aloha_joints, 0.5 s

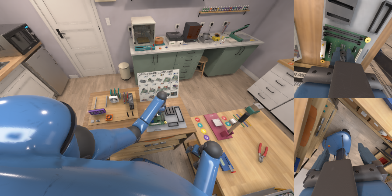R joints 6 -20 132 0 -112 9, 300 -240 956, 0 0 -100, -26 -97 0, 94. L joints -17 22 82 0 -104 -41, 545 75 943, 0 0 -100, -85 -53 0, 21. Torso joints 785. Base. Head 20 52. Camera 101 26 1703, 58 21 -79, 34 -94 0
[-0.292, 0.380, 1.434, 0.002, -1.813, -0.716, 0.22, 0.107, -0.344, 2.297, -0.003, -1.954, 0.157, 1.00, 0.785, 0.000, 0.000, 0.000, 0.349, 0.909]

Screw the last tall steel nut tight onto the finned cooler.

[-0.293, 0.382, 1.430, 0.002, -1.813, -1.794, 0.00, 0.107, -0.343, 2.297, -0.003, -1.954, 0.157, 1.00, 0.785, 0.000, 0.000, 0.000, 0.347, 0.909]
